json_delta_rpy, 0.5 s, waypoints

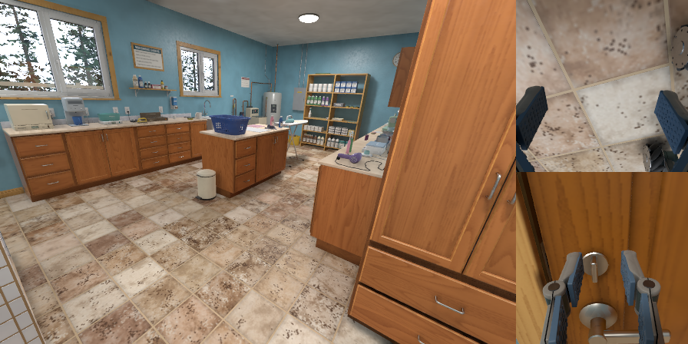R 787 0 1009, 94 33 3, 33 -94 1, 36. L 254 411 304, -1 0 -100, -1 -100 0, 96. Base. Camera -1358 1504 1384, 54 77 -34, 83 -56 4

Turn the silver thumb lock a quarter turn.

{"right": {"position": {"x": -20.8, "y": -6.2, "z": -40.7}, "rotation": {"roll": -0.3, "pitch": 1.6, "yaw": -0.9}}, "left": {"position": {"x": 0.1, "y": 0.1, "z": -0.1}}, "base": {"forward": -0.1, "left": 0.1, "turn_left": 0.0}}
